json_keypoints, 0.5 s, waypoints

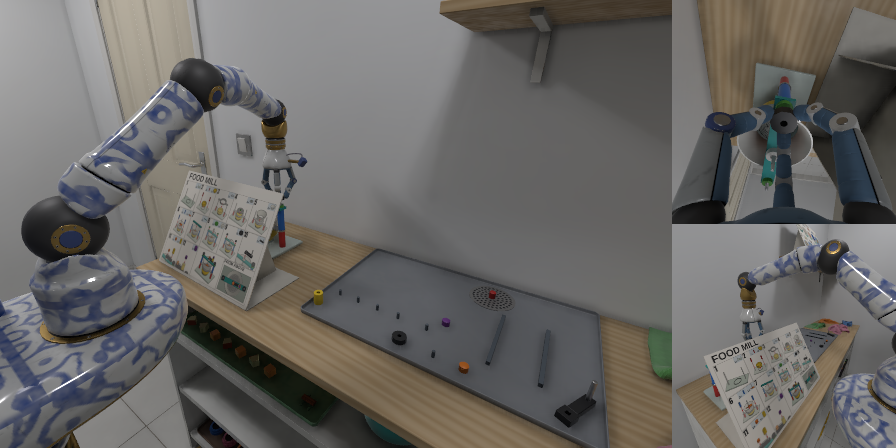R 616 66 193, 1 0 -100, -95 32 -1, 26, tips 0 -22 146, 18 10 146, -18 10 146. Base. Camera -93 -647 504, 76 53 -38, 57 -82 0
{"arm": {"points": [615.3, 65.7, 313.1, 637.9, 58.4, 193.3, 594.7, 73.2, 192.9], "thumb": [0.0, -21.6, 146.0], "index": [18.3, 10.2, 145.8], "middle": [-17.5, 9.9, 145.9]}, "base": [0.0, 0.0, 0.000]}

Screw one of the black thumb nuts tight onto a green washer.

{"arm": {"points": [615.6, 66.1, 307.6, 631.3, 61.1, 187.8, 602.0, 71.2, 187.5], "thumb": [0.0, -10.0, 141.1], "index": [3.2, 2.2, 138.2], "middle": [-2.8, 1.9, 138.1]}, "base": [0.0, -0.2, 0.000]}
